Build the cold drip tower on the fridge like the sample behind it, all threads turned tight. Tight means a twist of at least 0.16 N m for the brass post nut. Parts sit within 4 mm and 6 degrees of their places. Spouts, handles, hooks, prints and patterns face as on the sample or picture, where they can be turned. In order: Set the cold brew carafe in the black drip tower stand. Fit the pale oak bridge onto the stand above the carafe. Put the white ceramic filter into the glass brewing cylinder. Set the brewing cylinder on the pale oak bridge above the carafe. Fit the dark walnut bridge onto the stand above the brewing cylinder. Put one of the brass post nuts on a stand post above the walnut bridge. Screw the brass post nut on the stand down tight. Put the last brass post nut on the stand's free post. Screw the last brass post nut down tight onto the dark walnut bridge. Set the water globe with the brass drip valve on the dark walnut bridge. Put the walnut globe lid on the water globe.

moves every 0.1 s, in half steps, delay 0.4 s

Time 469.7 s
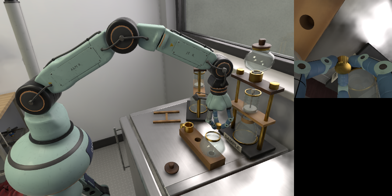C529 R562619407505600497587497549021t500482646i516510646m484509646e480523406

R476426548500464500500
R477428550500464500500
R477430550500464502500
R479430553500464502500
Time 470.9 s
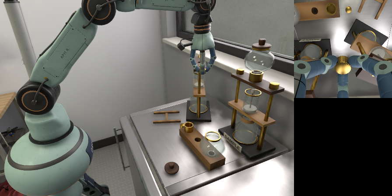C529 R551569435504600503522496598020t500482646i515509646m484509646e464503416

R501512506502492500500
R500508502500496500500
R500502500
hold
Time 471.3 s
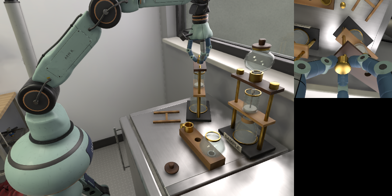C529 R552564447504600504499496600020t500482646i515509646m484509646e466506421

hold
R500506498500502500500
R500510498
R502512498
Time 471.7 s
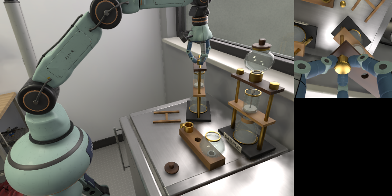C529 R552565448504600505494496600020t500482646i516509646m484509646e466507422

R500512500
R500512500
R500508500498500500500
R500504500494500503500
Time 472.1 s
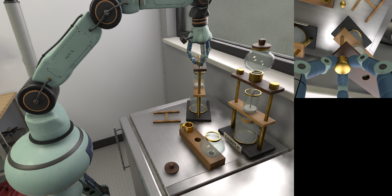C529 R552567447504600505495496600020t500482646i516509646m484509646e466507422

R502502500493508507500
R500502500497546507500
R500502500500588502500
R500502498500606500500m509491495
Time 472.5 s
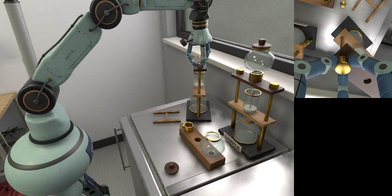C529 R552569447503600503495497600020t500482646i515509646m484509646e467508422

R500502498500610500500
R500502500500610500500
R500502500500610500500
R500502500500610500500
